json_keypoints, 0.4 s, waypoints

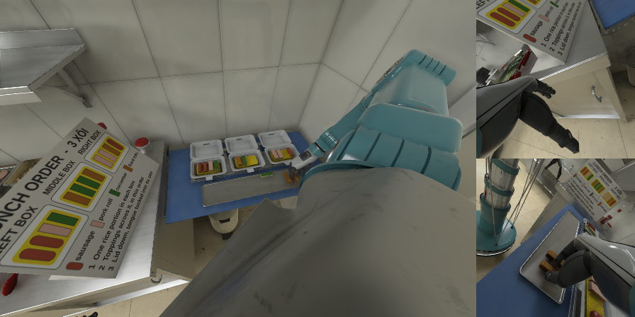R 173 -536 31, 0 0 -100, 57 82 0, 3, tips 16 34 124, 16 59 125, 7 45 63. L 280 237 41, 0 0 -100, -100 0 0, 96, tips 15 12 123, 21 -106 124, 4 -106 125. Base. Head -48 49. Camera 86 -57 628, 44 -48 -76, -74 -67 0
{"right": {"points": [172.4, -536.8, 151.0, 166.0, -545.5, 31.0, 179.0, -527.1, 31.0], "thumb": [16.3, 34.3, 124.2], "index": [16.3, 58.8, 125.4], "middle": [6.5, 44.8, 62.6]}, "left": {"points": [280.4, 236.7, 161.3, 222.5, 236.7, 41.3, 338.5, 236.7, 41.4], "thumb": [15.1, 12.0, 123.1], "index": [21.2, -105.7, 124.2], "middle": [4.1, -106.2, 125.3]}, "base": [0.0, 0.0, 0.000], "head": [-0.833, 0.862]}

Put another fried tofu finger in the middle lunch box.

{"right": {"points": [174.1, -534.7, 182.3, 168.4, -543.5, 62.3, 179.9, -527.1, 62.2], "thumb": [17.2, 41.2, 122.1], "index": [16.3, 52.3, 123.4], "middle": [6.5, 44.8, 63.6]}, "left": {"points": [280.6, 236.7, 161.3, 222.6, 236.7, 41.3, 338.6, 236.7, 41.3]}, "base": [-0.1, -0.1, 0.000]}
